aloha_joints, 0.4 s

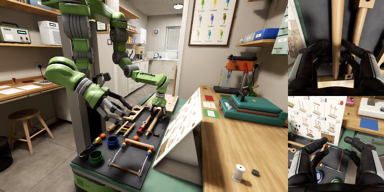R joints 54 -31 65 78 88 -111 63, 471 -399 245, 77 28 -58, 34 -94 0, 39, tips 18 -28 147, 18 27 146, -18 28 146, -18 -27 146. L joints -24 2 44 45 42 -118 66, 482 6 36, -7 0 -100, -100 -2 7, 28, tips 19 22 147, 18 -22 146, -18 -22 146, -18 22 146. Torso joints 727. Base. Camera 691 -769 462, -35 88 -33, 93 38 3
[-0.428, 0.043, 0.773, 0.791, 0.725, -2.060, 1.149, 0.22, 0.019, 0.022, 0.147, 0.018, -0.022, 0.146, -0.018, -0.022, 0.146, -0.018, 0.022, 0.146, 0.945, -0.537, 1.138, 1.364, 1.531, -1.930, 1.100, 0.31, 0.018, -0.028, 0.147, 0.018, 0.027, 0.146, -0.018, 0.028, 0.146, -0.018, -0.027, 0.146, 0.727, 0.000, 0.000, 0.000]

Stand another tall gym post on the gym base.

[-0.428, 0.035, 0.781, 0.796, 0.729, -2.066, 1.153, 0.22, 0.019, 0.022, 0.147, 0.018, -0.022, 0.146, -0.018, -0.022, 0.146, -0.018, 0.022, 0.146, 0.945, -0.537, 1.138, 1.365, 1.531, -1.930, 1.100, 0.31, 0.018, -0.028, 0.147, 0.018, 0.028, 0.146, -0.018, 0.028, 0.146, -0.018, -0.028, 0.146, 0.727, 0.000, 0.000, 0.000]
